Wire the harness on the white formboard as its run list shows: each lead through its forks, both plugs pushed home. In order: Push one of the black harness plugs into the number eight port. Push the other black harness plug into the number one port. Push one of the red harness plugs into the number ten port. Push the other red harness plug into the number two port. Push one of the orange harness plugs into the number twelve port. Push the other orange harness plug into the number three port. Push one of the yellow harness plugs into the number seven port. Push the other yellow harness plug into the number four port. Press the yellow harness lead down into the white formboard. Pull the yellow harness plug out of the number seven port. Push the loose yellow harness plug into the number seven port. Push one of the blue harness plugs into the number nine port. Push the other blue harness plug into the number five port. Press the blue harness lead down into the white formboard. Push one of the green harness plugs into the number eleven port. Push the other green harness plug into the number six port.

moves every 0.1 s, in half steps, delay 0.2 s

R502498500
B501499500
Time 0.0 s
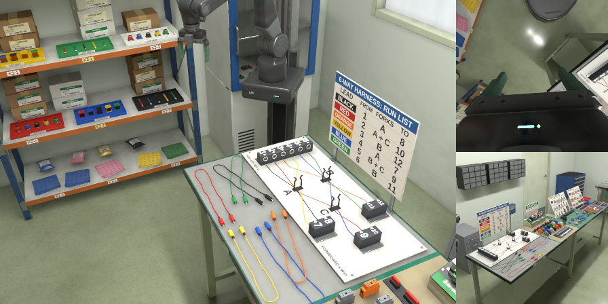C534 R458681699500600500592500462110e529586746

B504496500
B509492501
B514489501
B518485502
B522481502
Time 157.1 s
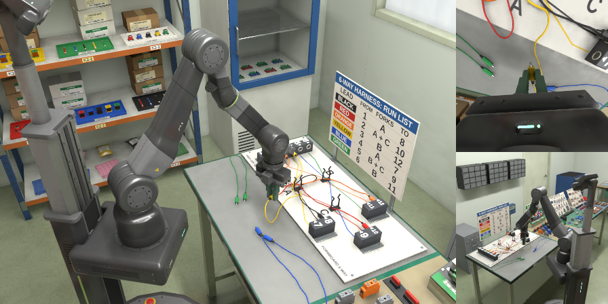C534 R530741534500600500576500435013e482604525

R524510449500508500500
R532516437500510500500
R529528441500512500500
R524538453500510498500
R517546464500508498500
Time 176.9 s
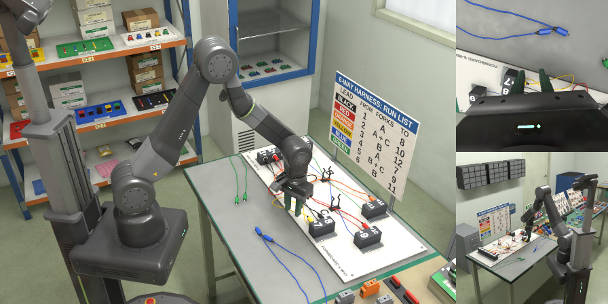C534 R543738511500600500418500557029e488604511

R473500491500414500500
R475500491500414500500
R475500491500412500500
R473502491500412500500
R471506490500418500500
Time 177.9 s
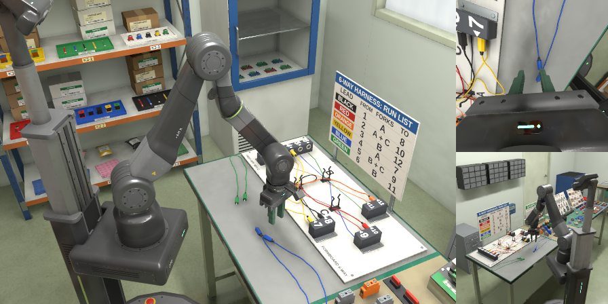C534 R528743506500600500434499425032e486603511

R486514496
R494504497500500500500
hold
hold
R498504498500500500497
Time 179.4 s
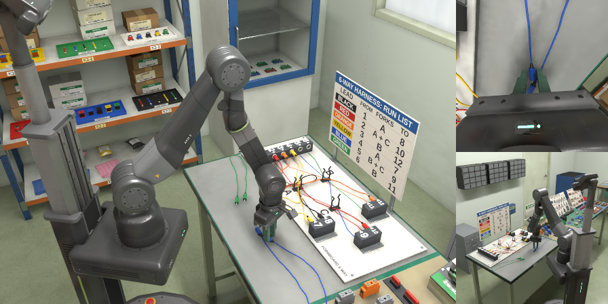C534 R525759504500600500435499424021e497612513

hold
hold
R498498500500500500479
hold
hold
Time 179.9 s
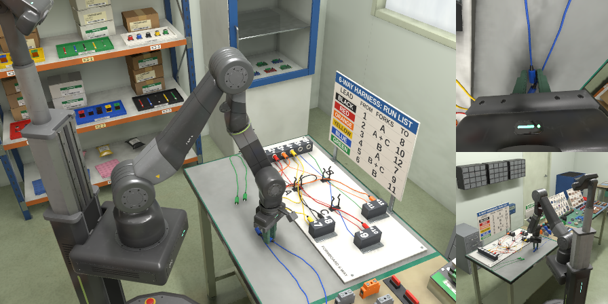C534 R525760504500600500435499424021e498613514

hold
hold
hold
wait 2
R498478500
R496456503502506500500
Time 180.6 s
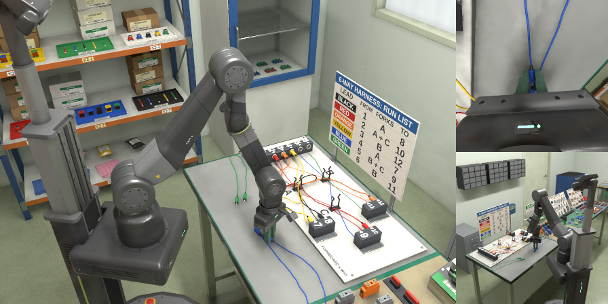C534 R525760504500600500435499424013e498613514

R491436523500524498500
R486430547500542500500
R479434570500562500500
R478442584500576500500
R475446590500582500500
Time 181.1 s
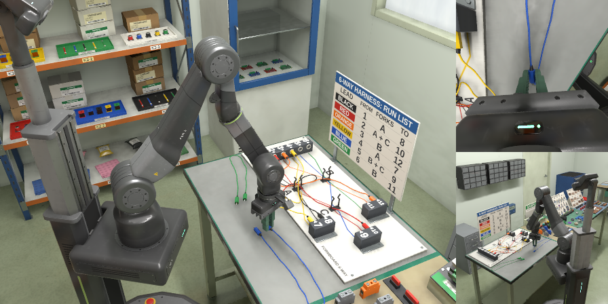C534 R523746511500600500420500440013e483602516

R477448592502582500500
R479452592502582500500
R485460593502584500500
R496478596502584500500
R510494600502584500500
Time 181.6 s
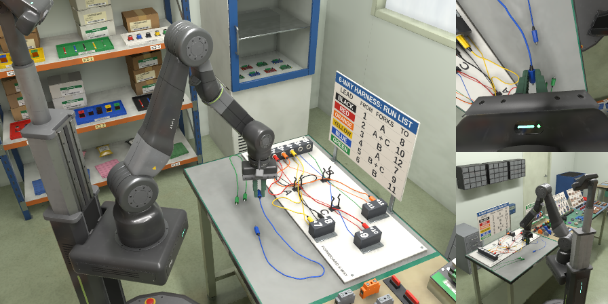C534 R518733536500600499401501512013e468596524

R518506601502584500500
R522510603502582500500
R522512603502582500500
R522512601502584500500
R531510592500584500500
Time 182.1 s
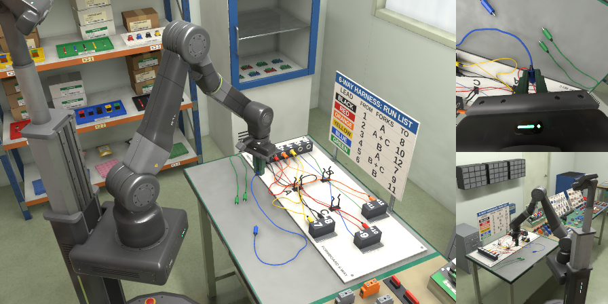C534 R521733564500600500437500578013e470603538

R544508582500582500500
R567506561502582498500
R587504543502584498500
R599504532502584498500
R601504530500582500500
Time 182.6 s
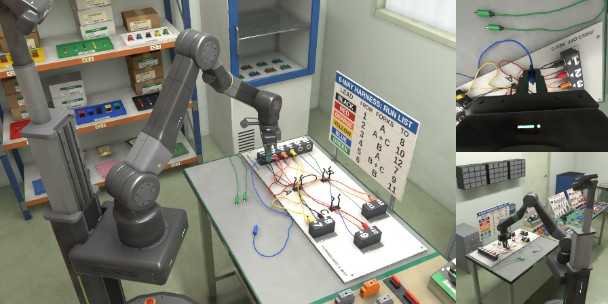C534 R534735585500600499510501600013e479615549

R601504528500582500500
R602502527500582498500
R598502522500578496500
R593502511500568498500
R583504482502546498500
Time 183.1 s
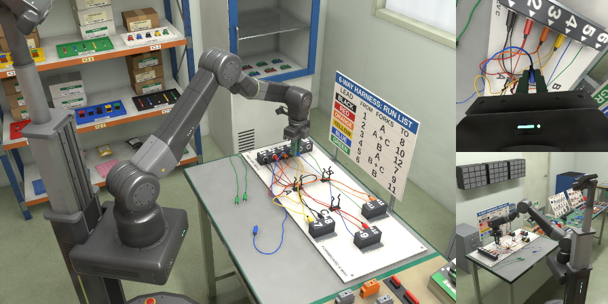C534 R562736594499600499576501565013e494634554

R570504452502524498500
R555502432500510498500
R543502427
R535502426
R529506429
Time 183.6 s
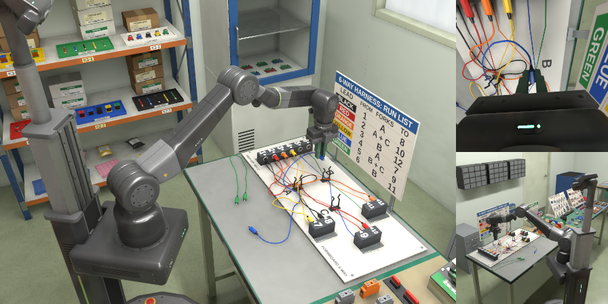C534 R582738584500600500592500539013e505642548

R519520444
R511536463
R507550479
R503556488
R501546494
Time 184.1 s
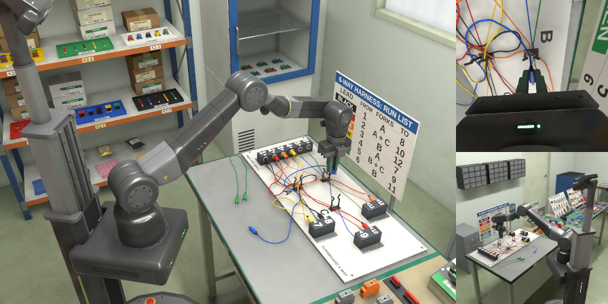C534 R588744570500600500592500539013e510645543

R498530496
R498512498
hold
hold
R502496480
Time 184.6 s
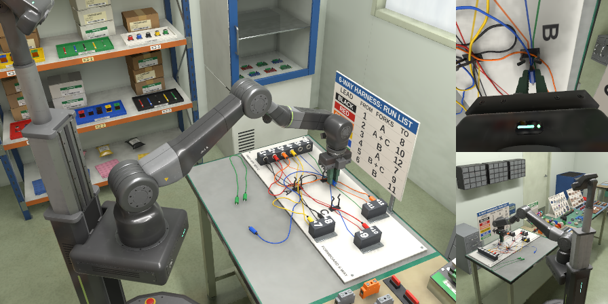C534 R589753569500600500592500539013e512649543

R509496459
R516492433502500500500
R520490420
R521484414
R520480416
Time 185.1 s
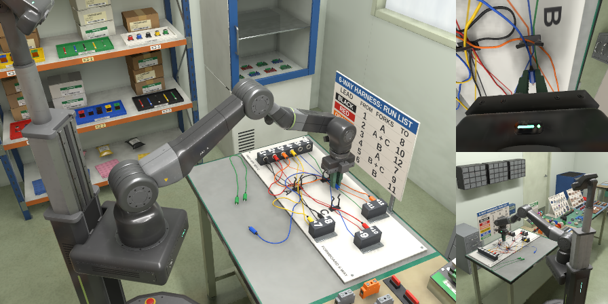C534 R592753559500600500592500539013e514647536

R518468422
R513458429
R501450440
R488452450
R470464462
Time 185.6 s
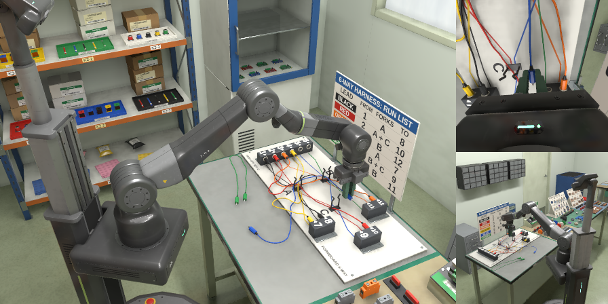C534 R597745538500600501592500539013e516640525

R461482469
R464506478
R474528483
R487548488
R497556494
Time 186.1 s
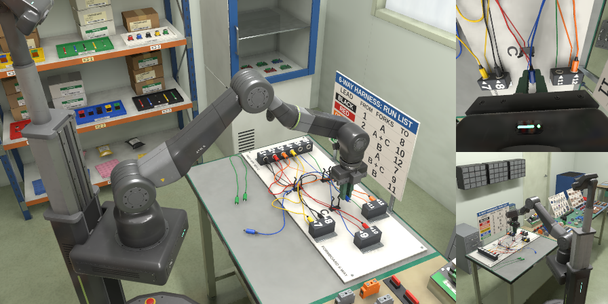C534 R590741530500600500592500539013e512632521

R498548496
R498534496500500500500
R498516496
hold
hold
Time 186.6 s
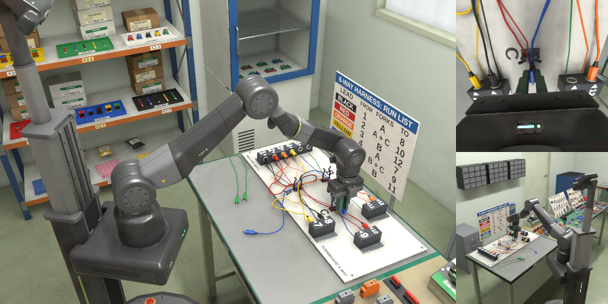C534 R589753528500600500592500539013e515638522

hold
hold
hold
hold
hold
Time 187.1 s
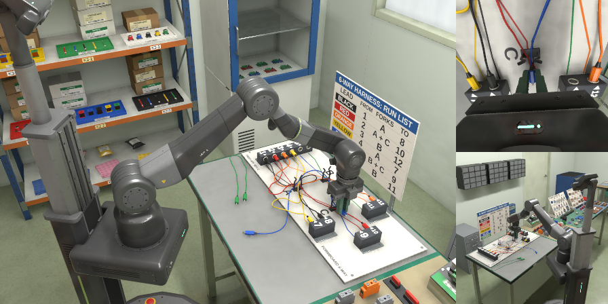C534 R589753528500600500592500539013e515638522

hold
hold
hold
hold
R498496486
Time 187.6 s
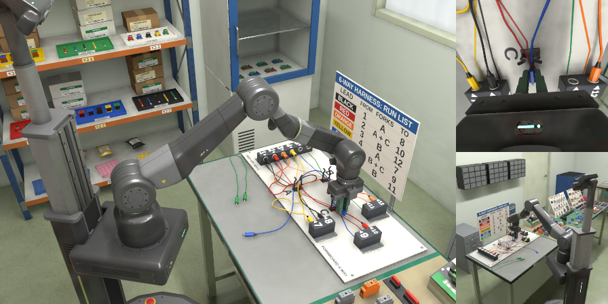C534 R589753528500600500592500539013e515638522

R496494469
R498490447
R500488434
R508490431
R513492439
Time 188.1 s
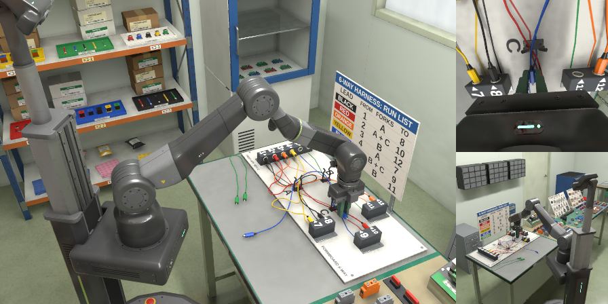C534 R589752520500600500592500539013e516636516

R512496455
R508498471
R504498486
hold
hold
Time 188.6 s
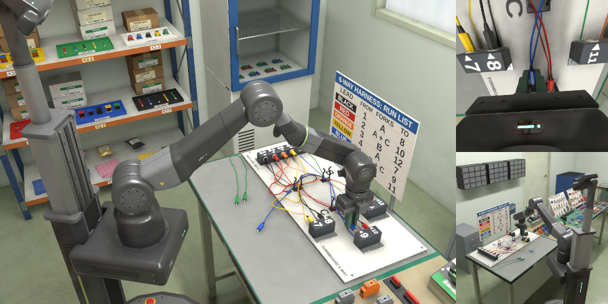C534 R592751508500600500592500539013e518637510

hold
hold
R499498494
R501498488
R504500482
R504500480
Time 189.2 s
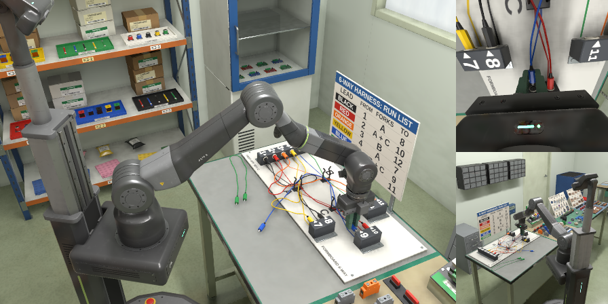C534 R592751507500600500592500539013e518637510

R504498480
R507498479
R507498479
R507498479
R506498481
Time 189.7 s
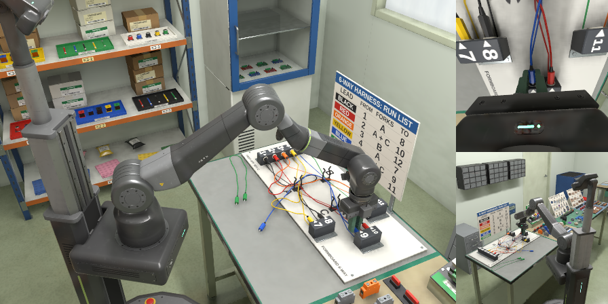C534 R594751504499600501592500539013e519639508

hold
hold
R499498494
R496498502
R496498502
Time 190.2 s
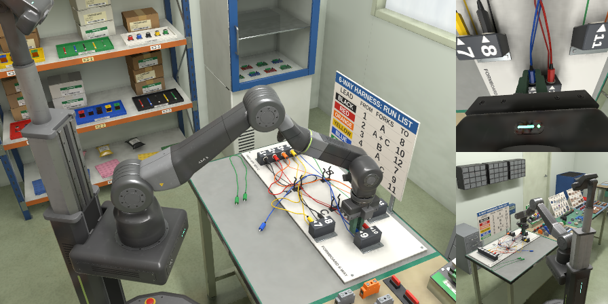C534 R594751503499600501592500539013e519639507

hold
hold
R496498500498502500513
hold
R496498500500500500500
hold
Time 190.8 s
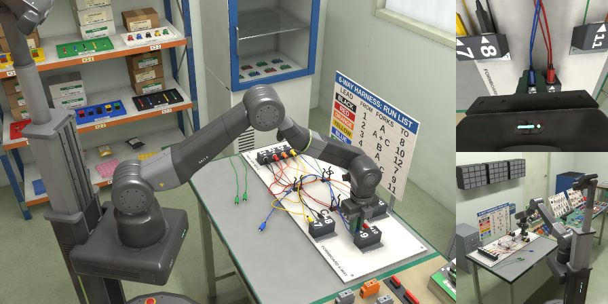C534 R594751503500600500592500538013e519638508

hold
hold
hold
hold
R498482500
R496464502
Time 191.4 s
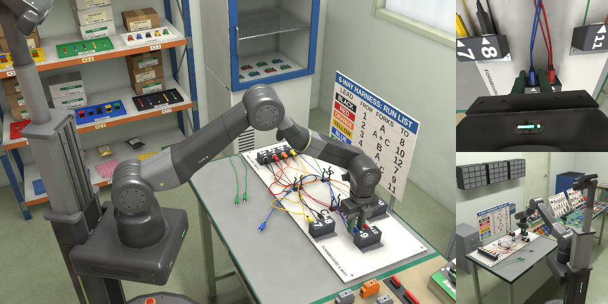C534 R594751503500600500592500539026e519638508

R489442505500494500500
R479432506500484500500
R459444509500462500500
R438466513500442500503
R424486515500428500500
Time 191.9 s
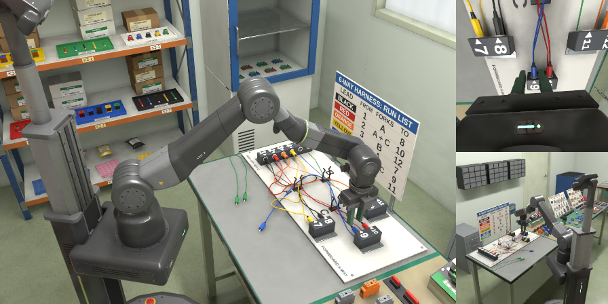C534 R591739504500600500588500547026e512628508

R416496514500418500500
R411502515500414500500
R409502515500414502500
R409502515500416502500
R411502515500414500500
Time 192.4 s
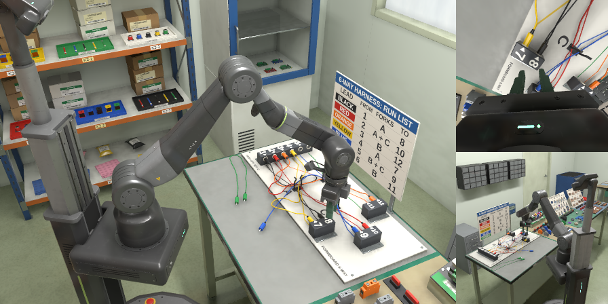C534 R570737509501600500536500593029e500614510

R411502515500414500500
R411500515500414502503
R411502515500414502500
R411502515500416502500
R413506516500422500500
